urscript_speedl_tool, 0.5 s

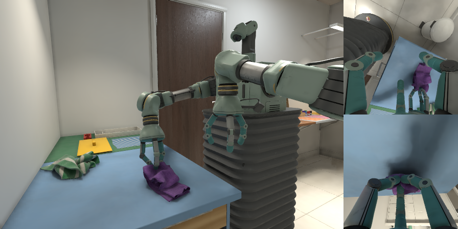R -65 253 605, 10 94 -32, 97 -16 -16, 5, tips 0 -10 145, 9 4 144, -11 6 145. L 172 153 541, 0 100 0, -15 0 -99, 90, tips 0 53 146, 46 -26 146, -46 -27 146. Base. Camera 1104, 0 11 99, 100 2 0

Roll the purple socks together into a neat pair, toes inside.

speedl(in_tool([-0.083, 0.072, -0.004, -0.01, 0.27, -0.49]), a=5) # right
rq_move(255) # right
set_thumb([0.000, -0.007, 0.004]) # right
set_index([0.008, 0.005, 0.007]) # right
set_middle([-0.011, 0.006, 0.007]) # right
speedl(in_tool([0.000, 0.001, 0.000, 0.00, 0.00, 0.00]), a=5) # left
rq_move(93) # left
set_thumb([0.000, 0.000, 0.000]) # left
set_index([0.000, 0.000, 0.000]) # left
set_middle([0.000, 0.000, 0.000]) # left
set_base([0.000, 0.000, 0.000])
